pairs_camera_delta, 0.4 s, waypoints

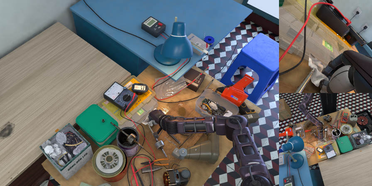R 65 144 1373, -13 41 90, -51 -81 30, 0, tips 13 36 102, 18 47 105, 3 47 104, -10 44 102, -23 45 92. Camera 1244, 4 -55 -84

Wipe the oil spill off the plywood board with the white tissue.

position x=+0 y=-6 z=-6 rotation rx=-0.1 ry=+0.5 rz=+0.8 grip=+1 thumb thumb_x=+1 thumb_y=+8 thumb_z=-3 index index_x=+0 index_y=-8 index_z=-3 middle middle_x=+0 middle_y=-2 middle_z=-1 ring ring_x=+0 ring_y=-1 ring_z=+0 little little_x=+0 little_y=+0 little_z=+0
